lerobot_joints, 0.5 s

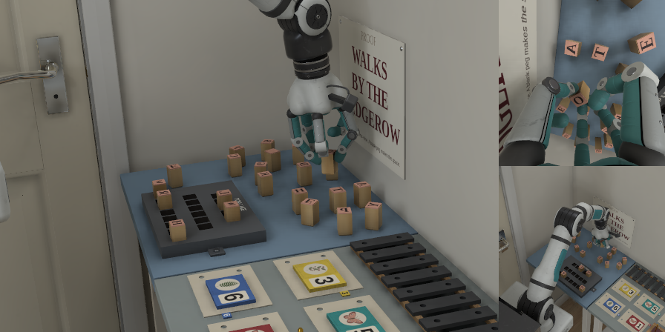R joints -9 46 82 0 44 -125, 712 98 78, 13 2 -99, -68 73 -8, 17, tips 0 -22 146, 26 -9 108, 7 11 147, -7 11 147, -26 -8 108. Torso joints 670. Camera 107 -1126 559, 33 88 -34, 93 -37 -6
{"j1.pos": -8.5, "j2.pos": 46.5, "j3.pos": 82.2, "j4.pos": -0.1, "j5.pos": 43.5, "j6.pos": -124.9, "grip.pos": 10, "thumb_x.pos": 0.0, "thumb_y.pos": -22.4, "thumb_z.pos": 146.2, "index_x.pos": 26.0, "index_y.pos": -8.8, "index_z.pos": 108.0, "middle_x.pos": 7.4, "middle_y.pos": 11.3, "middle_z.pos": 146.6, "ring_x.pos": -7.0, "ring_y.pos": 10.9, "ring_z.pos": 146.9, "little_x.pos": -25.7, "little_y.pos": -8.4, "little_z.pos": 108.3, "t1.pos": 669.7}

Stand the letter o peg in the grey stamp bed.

{"j1.pos": -13.4, "j2.pos": 34.8, "j3.pos": 97.6, "j4.pos": -2.5, "j5.pos": 44.5, "j6.pos": -70.0, "grip.pos": 1, "thumb_x.pos": 0.0, "thumb_y.pos": -13.0, "thumb_z.pos": 141.5, "index_x.pos": 26.1, "index_y.pos": -8.9, "index_z.pos": 108.0, "middle_x.pos": 4.9, "middle_y.pos": 6.0, "middle_z.pos": 143.5, "ring_x.pos": -3.6, "ring_y.pos": 2.8, "ring_z.pos": 142.4, "little_x.pos": -26.2, "little_y.pos": -8.4, "little_z.pos": 108.8, "t1.pos": 669.7}
